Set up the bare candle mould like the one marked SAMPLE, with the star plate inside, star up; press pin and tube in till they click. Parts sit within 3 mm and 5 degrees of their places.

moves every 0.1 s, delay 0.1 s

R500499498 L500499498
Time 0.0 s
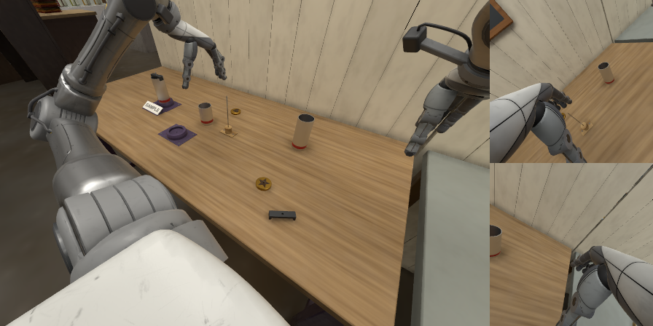C545 R587554323500600500576500565104t509490633i525612635m507613635r489613631e620508236 L473551388500600500424500435104t509510633i525388635m507387635r489387631e395559343

R500497498 L500496498
R500490499e499492502 L500490499e500491500
R500482499e499483502 L500482499e500482500
R499475498e499478501 L499475498e500477501
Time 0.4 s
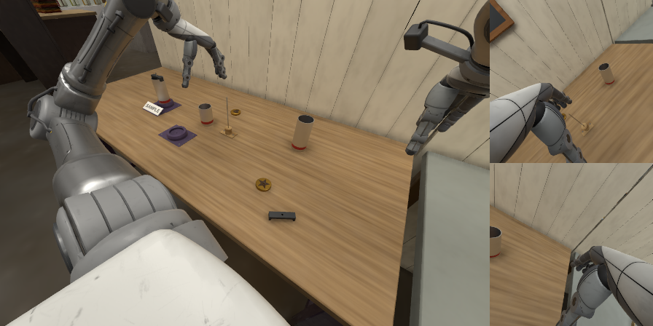C545 R587553323500600500576500565104t509490633i525612635m507613635r489613631e620509236 L473550388500600500424500435104t509510633i525388635m507387635r489387631e395560343

R500475497e499479501 L499474498e501477501
R500476498e499480501 L500475498e501477501
R500480499e499482502 L501480498e500480500
R500481499e500482502 L500481498e500482500
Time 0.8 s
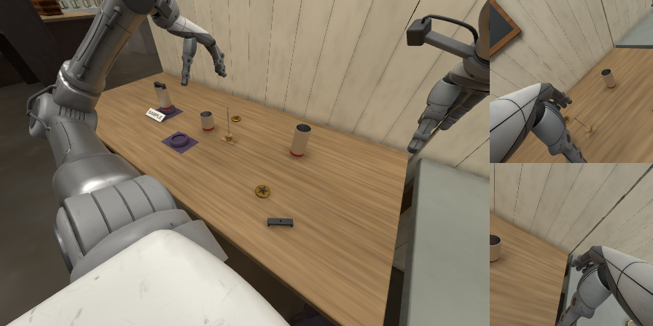C545 R587552322500600500576500565104t509490633i525612635m507613635r489613631e620508236 L473548388500600500424500435104t509510633i525388635m507387635r489387631e396559343

R500481499e500481502 L499481499e500481500
R500484498e501483502 L500484498e499483498
Re501491502 L500492498
R500498498
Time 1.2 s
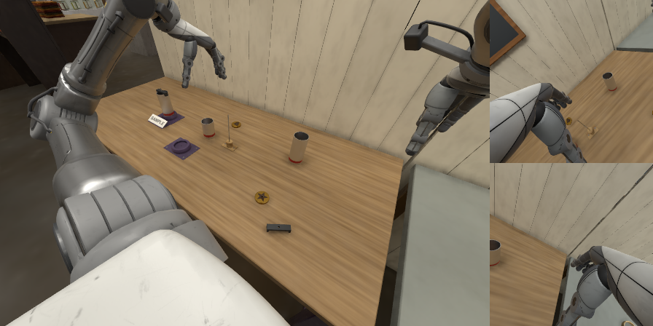C545 R587554322500600500576500565104t509490633i525612635m507613635r489613631e620509236 L473551388500600500424500435104t509510633i525388635m507387635r489387631e395560343

hold
hold
hold
hold
Li499500500m500505500r500501500
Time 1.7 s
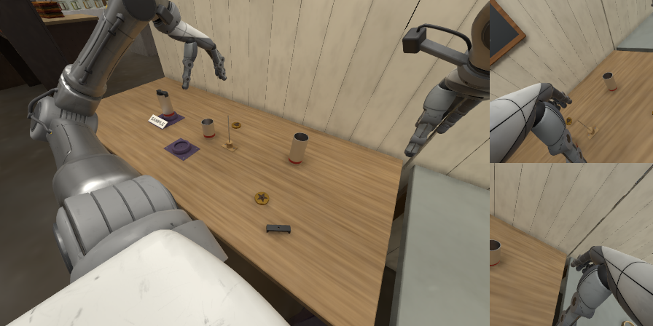C545 R587554322500600500576500565104t509490633i525612635m507613635r489613631e620508236 L473551388500600500424500435104t509510633i525388635m507387635r489387631e395559343

Li496500500m499530495r499519501
Li494500500m499557473r499551488
Li493500500m500555455r500566456
Lm501532453r501547446
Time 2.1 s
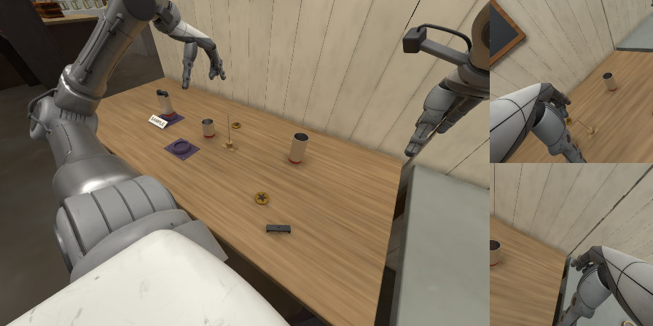C545 R587554322500600500576500565104t509490633i525612635m507613635r489613631e620508236 L473551388500600500424500435083t509510633i520388635m506434620r488425626e395559343

Lm500510472r502518459
Lm501502490r501502483
Lm500501497r501501493
Lr500499495
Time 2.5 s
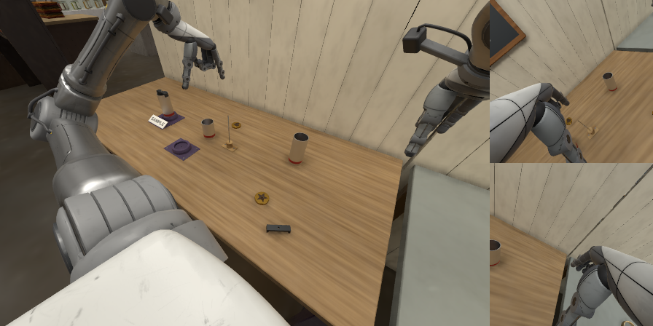C545 R587554322500600500576500565104t509490633i525612635m507613635r489613631e620508236 L473551388500600500424500435074t509510633i517388634m506453582r489457576e395559343

hold
hold
hold
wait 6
R505499492500501500500 L503505505500501500500t500497501i499505502
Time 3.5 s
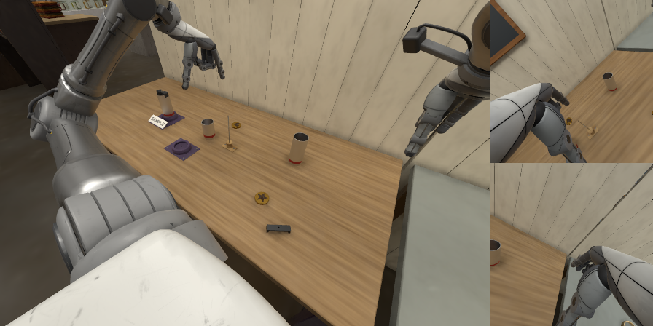C545 R587554322500600500576500565104t509490633i525612635m507613635r489613631e620508236 L473551388500600500424500435073t509510633i517388634m506453581r489456572e395559343

R512499484500502500500 L507512512501503500500t501494501i500509502
R519499476500503500500 L511520520501505500500t502491501i500512501
R524499471500503500500 L514526526501508499500t502490500i500512500
R526499469500503500500 L515530530502511498500t502491499i500509498
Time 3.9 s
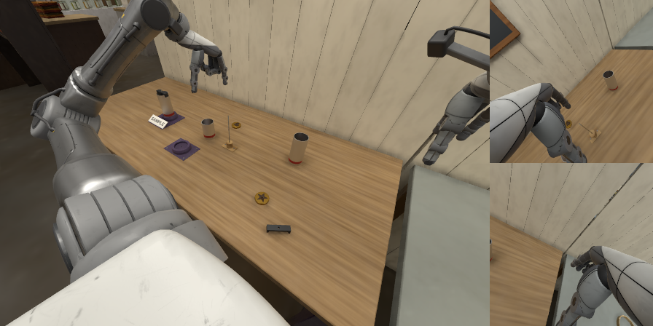C545 R593554315500600500578500563104t509490633i525612635m507613635r489613631e624508230 L477558395500600500420500439060t510502634i516399636m506453581r489456572e396559343

R524499471500503500500 L515533532502512498500t502491498i500509495
R518500478500503500500 L514536530502512499500t502491495i500509492
R512500485 L512537525502512498500t502490492i500509490
R506499492 L509536518502511498500t503490490i500504495
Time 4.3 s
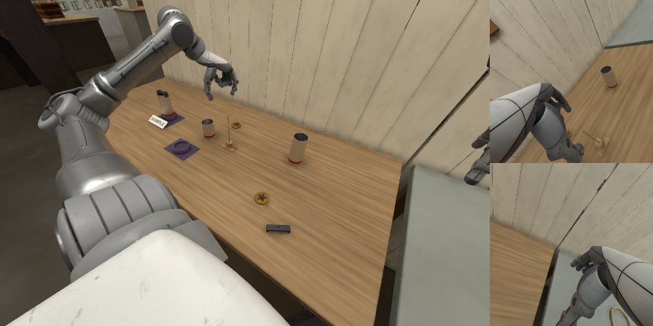C545 R602554305500600501581500559104t509490633i525612635m507613635r489613631e629509218 L483573409501600501411501455040t512490631i516413629m506453581r489456572e399560347

L505534511502509499500t501495495i500504496
L503529505502506499500t501497496i500504498e502512500
L501523502501503499500t500498499e499509498
R500499497 L501516499501502499500
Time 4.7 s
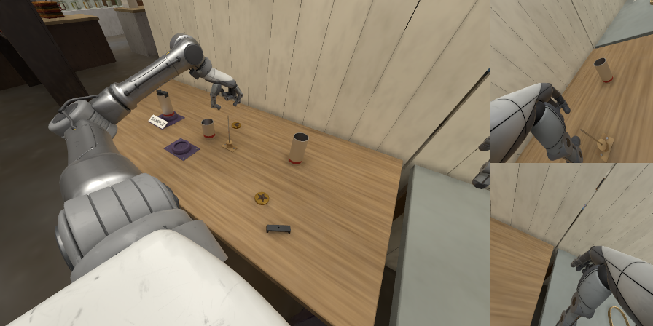C545 R603554304500600500581500559104t509490633i525612635m507613635r489613631e630509215 L485587413503600502406503466030t514482623i517419623m506453581r489456572e401565347

L500510498t500497500
L500504498t500498502i501504500m500500499r500500499
Lt500501500i500500501r500500499
Lt500501500i500501500
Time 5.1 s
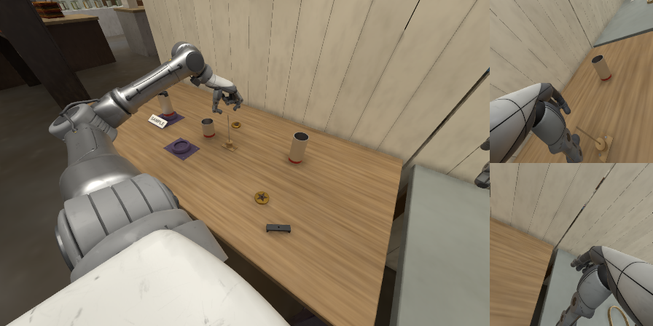C545 R603553303500600500581500559104t509490633i525612635m507613635r489613631e630509215 L486591414503600503406504467026t515480623i517422623m506453580r489456571e400567347

Lt500499499i499498500r500500501
Lr500500501
hold
Li500499500
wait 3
L500498498
R499499497
L499498498
L499498498
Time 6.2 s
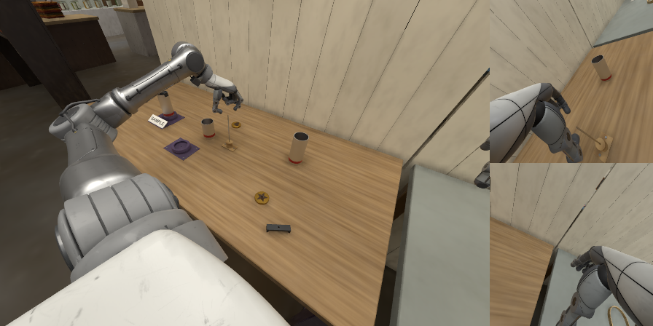C545 R603553303500600500581500559104t509490633i525612635m507613635r489613631e630509215 L486591413503600503406504467027t515479623i517419623m506453580r489456572e400567347

hold
hold
L500507499t500496499i500503500
R500499498 L499517499500501500500t501495499i501505500
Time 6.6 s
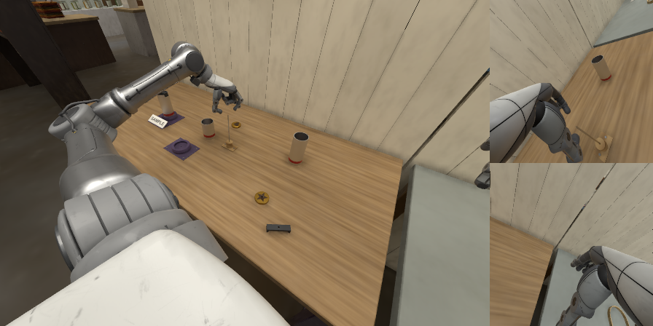C545 R603553303500600500581500559104t509490633i525612635m507613635r489613631e630509215 L485591413503600503406504467027t515479623i517419623m506453580r489456572e400567347

L499524499t501495500
L499526499t501496500i501505500
L499529499t500496500i500505500
L499530499t501496500i500505500
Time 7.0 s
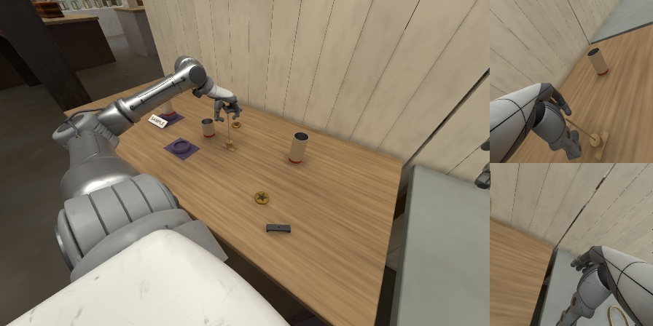C545 R603553303500600500581500559104t509490633i525612635m507613635r489613631e630509215 L485602414503600502405504468018t516473622i518425623m506453580r489456572e400571345

L499527499t500496500i500505500
L499523498t501496500i501505500
L499516498t501496500i501505500
L500511498t501496500i501505500m500499501
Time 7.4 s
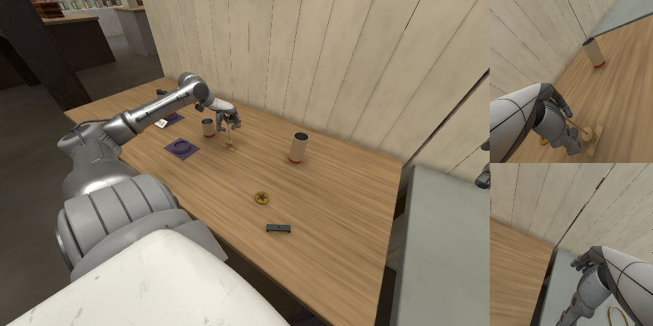C545 R603553303500600500581500559104t509490633i525612635m507613635r489613631e630509215 L485614414503600502405504468010t517468622i518431624m506454580r489456572e400577343

L500505499t501496500i500505500
Lt501496500i500505500
Lt500496500i500505500
Lt501496500i501505500
